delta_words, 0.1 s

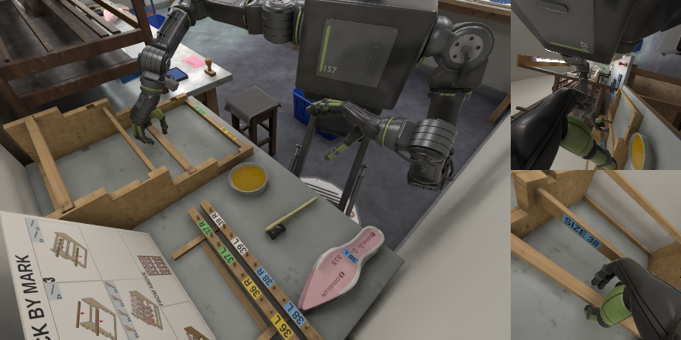R -316 518 614, 13 99 7, -72 14 -68, 37, tips 14 22 124, 21 74 125, 4 74 125, -10 40 66, -21 39 60. L 157 398 473, -75 64 14, 23 46 -86, 96, tips 15 12 123, 21 -106 124, 4 -106 125, -13 -107 122, -28 -104 102. Base. Camera 1387, -1 75 67, 100 1 0

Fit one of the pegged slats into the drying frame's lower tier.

R up 6 tipnear 1 tipleft 1 open 1t500499500i500501500m500500500l500500500 L right 0 tipaway 0 B500500500
